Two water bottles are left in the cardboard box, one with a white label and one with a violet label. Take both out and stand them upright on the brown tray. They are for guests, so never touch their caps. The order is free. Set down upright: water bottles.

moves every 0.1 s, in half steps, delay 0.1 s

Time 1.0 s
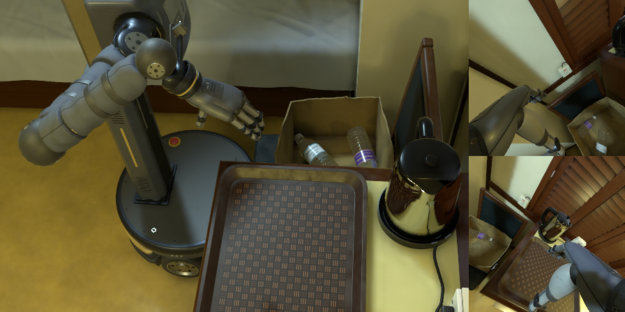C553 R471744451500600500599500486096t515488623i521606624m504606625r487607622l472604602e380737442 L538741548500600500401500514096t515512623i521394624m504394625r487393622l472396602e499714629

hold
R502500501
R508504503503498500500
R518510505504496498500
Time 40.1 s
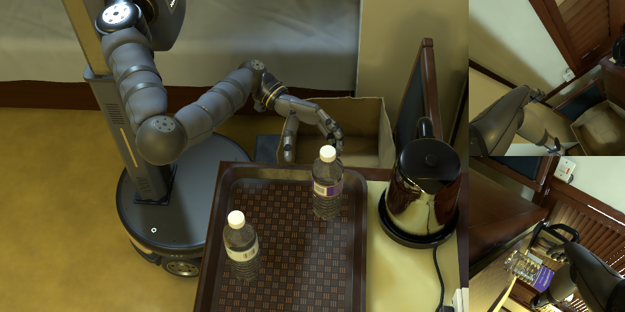C553 R512778455509525404599508512092t515493624i521600625m504600625r487601622l472600605e440736437 L538721548500600500401500514096t515512623i521394624m504394625r487393622l472396602e500695629

R497496505
hold
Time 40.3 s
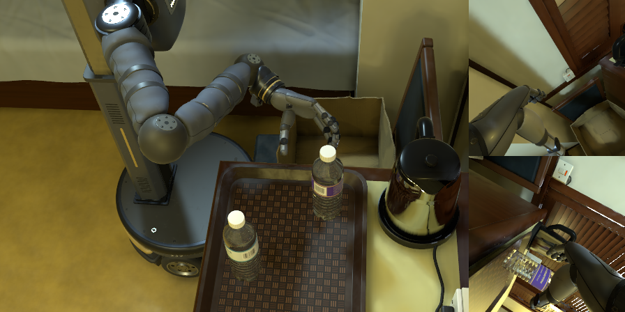C553 R510776457509525404599508512092t515493624i521600625m504600625r487601622l472600605e441736438 L538721548500600500401500514096t515512623i521394624m504394625r487393622l472396602e500695629

hold
hold
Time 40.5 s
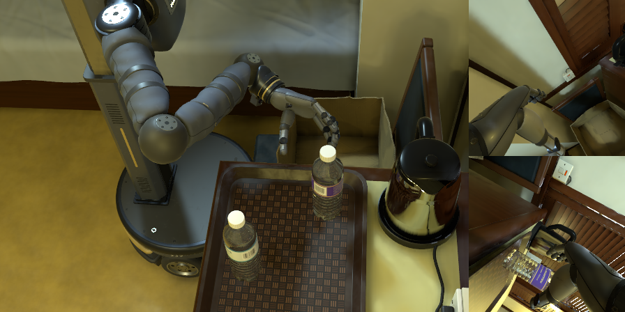C553 R510776457509525404599508511092t515493624i521600625m504600625r487601622l472600605e441736438 L538721548500600500401500514096t515512623i521394624m504394625r487393622l472396602e500695629

hold
hold
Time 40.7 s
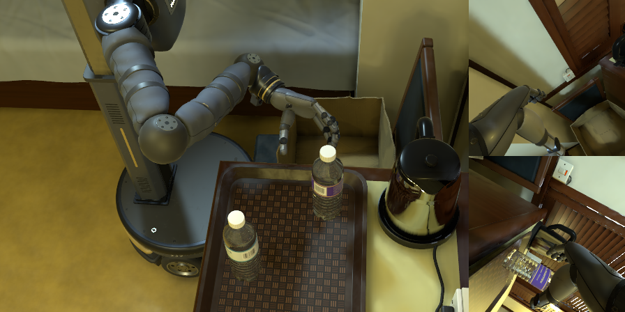C553 R510776457509525404599508511092t515493624i521600625m504600625r487601622l472600605e441736438 L538721548500600500401500514096t515512623i521394624m504394625r487393622l472396602e500695629

hold
hold
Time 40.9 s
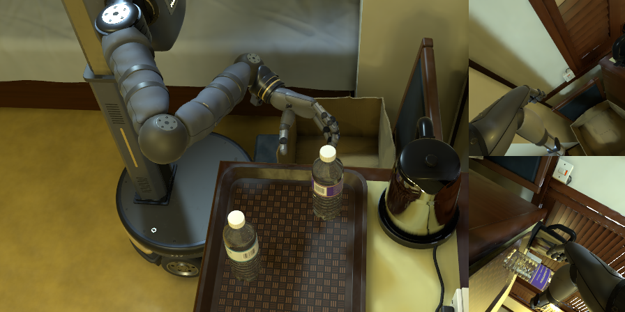C553 R510776457509525404599508511092t515493624i521600625m504600625r487601622l472600605e441736438 L538721548500600500401500514096t515512623i521394624m504394625r487393622l472396602e500695629

hold
hold
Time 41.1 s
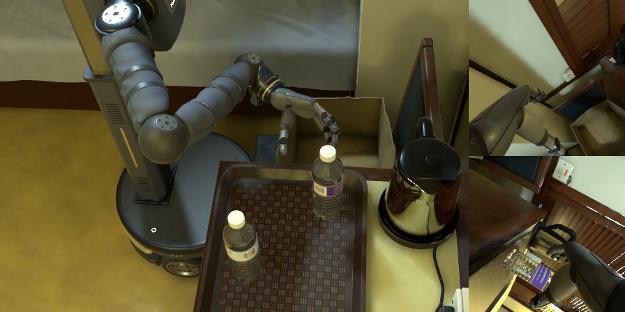C553 R510776457509525404599508511092t515493624i521600625m504600625r487601622l472600605e441736438 L538721548500600500401500514096t515512623i521394624m504394625r487393622l472396602e500695629

done
